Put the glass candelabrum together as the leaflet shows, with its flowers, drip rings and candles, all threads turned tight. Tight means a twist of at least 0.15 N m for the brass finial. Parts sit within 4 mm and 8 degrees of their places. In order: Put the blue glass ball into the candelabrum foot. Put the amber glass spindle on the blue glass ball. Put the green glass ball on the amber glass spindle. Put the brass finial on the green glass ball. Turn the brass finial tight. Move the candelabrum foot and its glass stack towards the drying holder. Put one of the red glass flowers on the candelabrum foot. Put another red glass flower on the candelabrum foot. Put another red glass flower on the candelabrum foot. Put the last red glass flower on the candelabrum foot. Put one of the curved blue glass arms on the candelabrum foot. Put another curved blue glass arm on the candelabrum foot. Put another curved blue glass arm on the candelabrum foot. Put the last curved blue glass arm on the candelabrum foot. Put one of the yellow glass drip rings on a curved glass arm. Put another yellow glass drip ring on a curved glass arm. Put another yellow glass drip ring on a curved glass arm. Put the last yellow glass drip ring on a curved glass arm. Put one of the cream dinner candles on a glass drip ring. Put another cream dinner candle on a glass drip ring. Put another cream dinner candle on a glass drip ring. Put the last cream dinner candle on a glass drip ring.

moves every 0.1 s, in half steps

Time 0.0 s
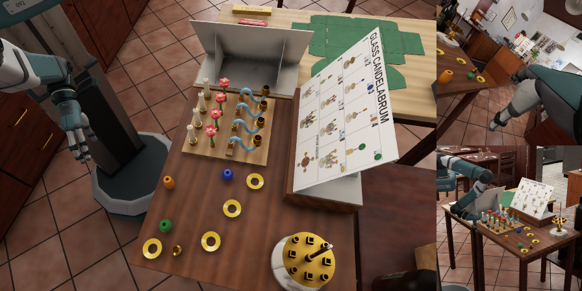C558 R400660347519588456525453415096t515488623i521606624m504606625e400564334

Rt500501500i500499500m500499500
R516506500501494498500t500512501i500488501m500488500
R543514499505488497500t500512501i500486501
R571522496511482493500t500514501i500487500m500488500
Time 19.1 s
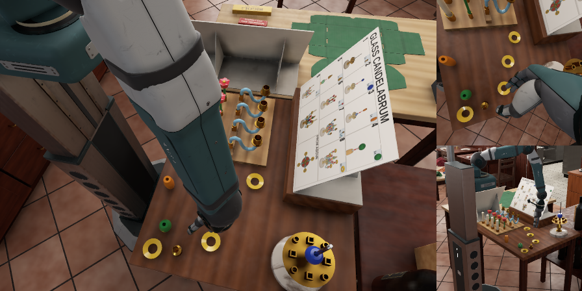C558 R481667292440577480566563542046t515516624i521577625m504577625e476524307

R450516552528434513500
R451516553529434511500
R453516554532436508500
R453516557533438507500
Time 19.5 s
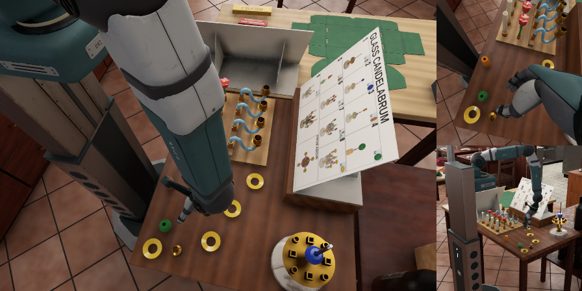C558 R471670303447579469531552579046t515516624i521577625m504577625e478528308

R452518559535438505500
R451518563537440502500
R452518564538440501500
R453522570541440500500
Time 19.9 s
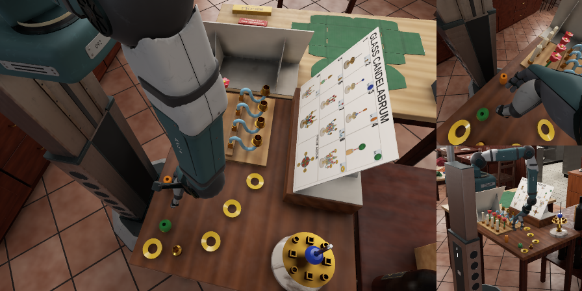C558 R461675317460587471489527596046t515516624i521577625m504577625e481534310

R453524573541442500500
R457524571537448499500
R463524563531456500500
R475522546521468499500
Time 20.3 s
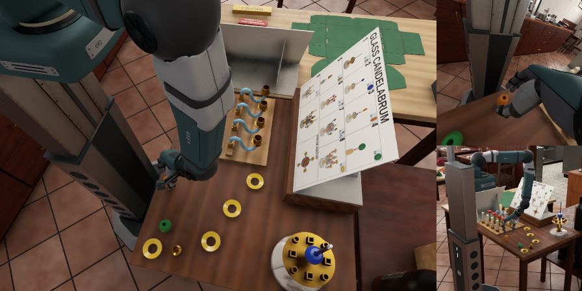C558 R452680332469593481455503589046t515516624i521577625m504577625e486542316

R486518527513480500500
R493510512
R497502503503498500500
hold
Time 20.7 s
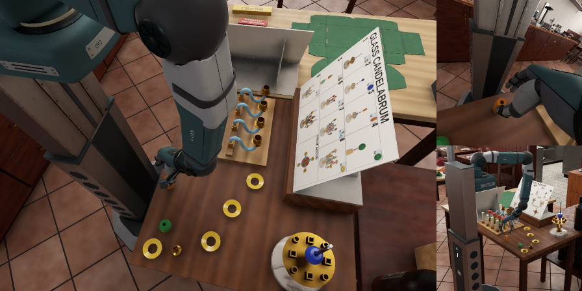C558 R451682335471594483449500586046t515516624i521577625m504577625e488546318

hold
hold
R500522497500502500500
R498544496
R498554496500502500500
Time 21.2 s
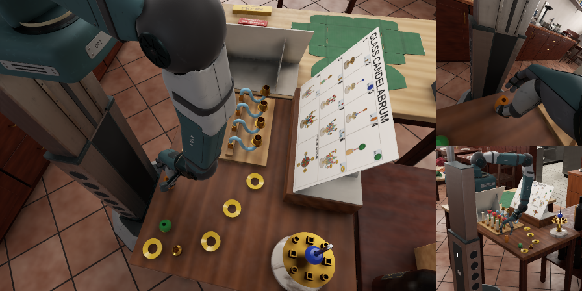C558 R451687334470594483450499586046t515516624i521577625m504577625e487550317

R500552497
R500542500
R499528502498500499500
R500514500
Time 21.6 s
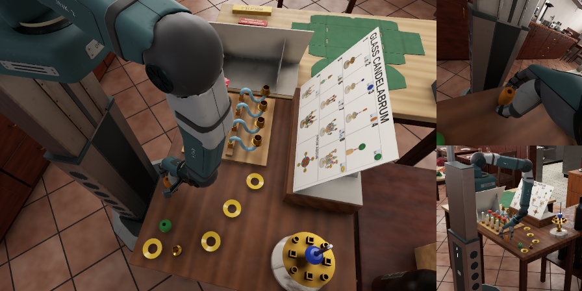C558 R451696334470594483450500587046t515516624i521577625m504577625e486559318

hold
hold
Rt500505500i500495500m500495500
hold
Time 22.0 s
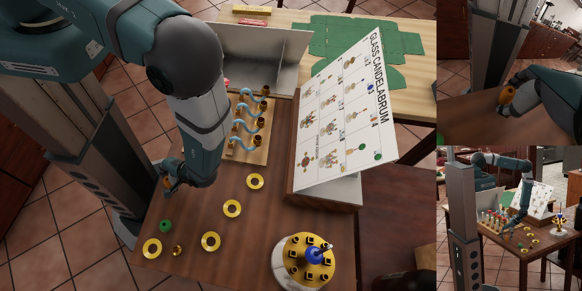C558 R451696334470594483450500587041t515518624i521575625m504575625e486560318

Rt500505500i500495500m500495500
Rt500504500i500495500m500495500
Rt500504500i500495500m500495500
Rt500504500i500495500m500495500
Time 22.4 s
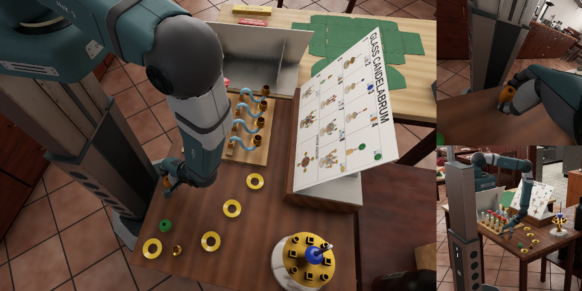C558 R451696334471594483450500587030t515523625i521568625m504568625e486560318

Rt500505500i500495500m500495500
Rt500505500i500495500m500495500
Rt500501500i500499500m500499500
Rt500506498i500497499m500498499
Rt501513497i500493498m500496498
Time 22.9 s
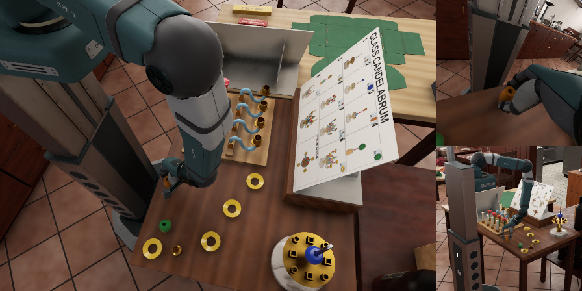C558 R451696334471594483450500587025t515526624i521566625m504566626e486560318

Rt501516496i499490497m500495498
R500496500t501515496
R500480500t501516496i499490497m500493498
R500460500
